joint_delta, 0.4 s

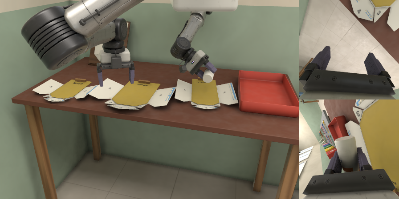R joints -39 52 -44 128 58 -76 -19, -100 -197 108, -73 37 -57, 51 -26 -82, 41. L joints 60 27 -105 128 52 -86 31, 270 58 177, 0 0 -100, -97 -25 0, 94. Torso joints 512. Base. Camera 132 922 516, 2 -90 -43, -100 -3 0

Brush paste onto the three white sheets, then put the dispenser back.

R520500576476633446726494 B500500500
